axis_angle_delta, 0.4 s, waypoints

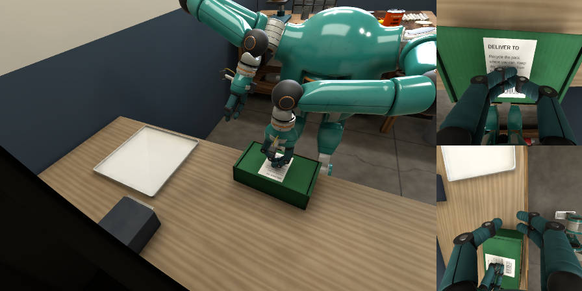R 432 -251 164, 26 -25 -93, -96 1 -27, 24, tips 0 -21 145, 12 20 146, -12 20 146. L 507 -63 81, 0 0 -100, -8 -100 1, 0, tips 0 5 140, 12 5 142, -12 4 143. Base. Camera 969 17 576, -63 -39 -67, -46 88 -8

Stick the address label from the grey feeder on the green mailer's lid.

right position: 0.1 0.0 -0.1; rotation: -0.02 1.00 0.09 0.1; gripper: 4.9; thumb: 0.0 -1.3 0.0; index: 0.0 1.3 0.0; middle: 0.0 1.3 0.0
left position: 0.0 0.2 2.2; rotation: 0.56 0.83 0.08 0.3; thumb: 0.0 1.1 0.2; index: 0.0 -1.8 0.3; middle: 0.0 -1.7 0.2
base: 0.0 0.0 0.0
